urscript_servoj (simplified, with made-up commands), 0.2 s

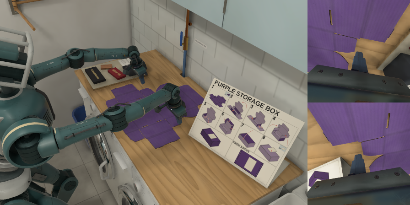R joints 93 6 -107 25 -78 71 -162, 706 -171 42, 26 0 -96, -2 100 0, 0. L joints 95 13 -111 29 -75 71 -164, 703 223 46, 25 0 -97, -1 100 0, 0. Torso joints 340. Base. Camera 90 -1045 980, 38 70 -61, 88 -48 0
right: servoj([1.6308, 0.1093, -1.8750, 0.4362, -1.3547, 1.2465, -2.8352])
right: rq_move(255)
left: servoj([1.6601, 0.2187, -1.9294, 0.4994, -1.3003, 1.2460, -2.8652])
left: rq_move(255)
set_torso([0.340])
set_base([0.000, 0.000, 0.0000])

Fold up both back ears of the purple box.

right: servoj([1.6224, 0.1034, -1.8752, 0.4247, -1.3557, 1.2405, -2.8391])
left: servoj([1.6537, 0.2207, -1.9303, 0.5042, -1.3025, 1.2364, -2.8607])
set_base([0.000, 0.000, -0.0003])
